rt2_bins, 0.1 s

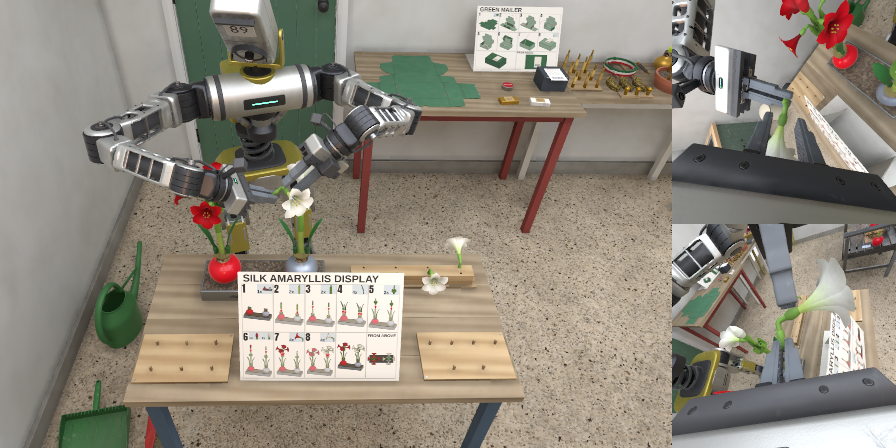R 483 -75 474, -14 84 -53, 99 8 -14, 5. L 501 -25 511, -4 -75 -67, -16 66 -73, 32. Base. Camera 1398 -250 1254, -68 25 -68, 32 95 3

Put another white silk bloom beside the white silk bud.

0 128 128 128 128 128 128 255 128 125 126 128 126 126 182 128 128 128
